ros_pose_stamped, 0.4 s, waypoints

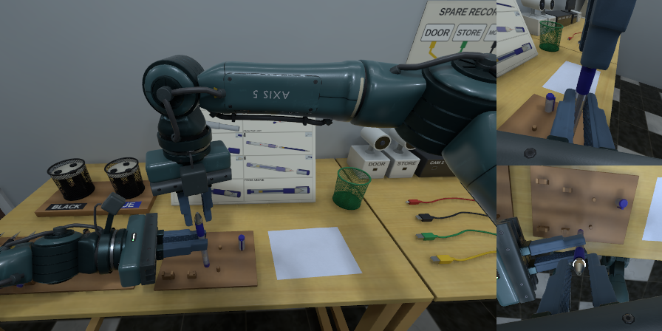R 393 71 169, 0 1 -100, 32 -95 -1, 21. L 391 74 107, 24 -95 -18, -97 -25 -1, 11. Base. Camera 119 -3 438, 84 -3 -54, -4 -100 0
right_pose: {position: {x: 0.3926, y: 0.0712, z: 0.1688}, orientation: {x: -0.987, y: -0.162, z: 0.002, w: 0.004}}
right_gripper: {position: 0.0208}
left_pose: {position: {x: 0.3911, y: 0.0745, z: 0.1067}, orientation: {x: 0.604, y: -0.473, z: 0.509, w: 0.391}}
left_gripper: {position: 0.0109}
base: {forward: 0.0000, left: 0.0000, turn_left: 0.000}

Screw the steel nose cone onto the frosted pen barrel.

right_pose: {position: {x: 0.3927, y: 0.0714, z: 0.1689}, orientation: {x: -0.931, y: -0.365, z: -0.001, w: 0.004}}
right_gripper: {position: 0.0000}
left_pose: {position: {x: 0.3909, y: 0.0748, z: 0.1065}, orientation: {x: 0.604, y: -0.473, z: 0.509, w: 0.391}}
left_gripper: {position: 0.0000}
